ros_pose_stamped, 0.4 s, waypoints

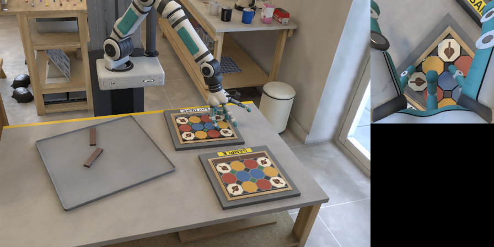R 517 414 54, 31 26 -91, -16 -93 -32, 110, tips 0 -119 127, 111 -36 130, 31 38 152, 12 -17 93, -49 -16 152. Base. Camera 1738 -171 969, -78 25 -58, 27 96 6
pose: {position: {x: 0.5173, y: 0.4135, z: 0.0536}, orientation: {x: -0.973, y: 0.104, z: -0.143, w: 0.151}}
gripper: {position: 0.1097}
thumb: {thumb_x: 0.0000, thumb_y: -0.1187, thumb_z: 0.1271}
index: {index_x: 0.1113, index_y: -0.0358, index_z: 0.1295}
middle: {middle_x: 0.0308, middle_y: 0.0384, middle_z: 0.1515}
ring: {ring_x: 0.0119, ring_y: -0.0167, ring_z: 0.0933}
little: {little_x: -0.0491, little_y: -0.0163, little_z: 0.1517}
base: {forward: 0.0000, left: 0.0000, turn_left: 0.000}

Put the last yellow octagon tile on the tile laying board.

pose: {position: {x: 0.5172, y: 0.4125, z: 0.0522}, orientation: {x: -0.973, y: 0.101, z: -0.138, w: 0.153}}
gripper: {position: 0.1208}
thumb: {thumb_x: 0.0000, thumb_y: -0.1184, thumb_z: 0.1273}
index: {index_x: 0.1116, index_y: -0.0359, index_z: 0.1292}
middle: {middle_x: 0.0349, middle_y: 0.0562, middle_z: 0.1493}
ring: {ring_x: 0.0118, ring_y: -0.0167, ring_z: 0.0933}
little: {little_x: -0.0635, little_y: -0.0209, little_z: 0.1485}
base: {forward: -0.0003, left: 0.0006, turn_left: 0.000}
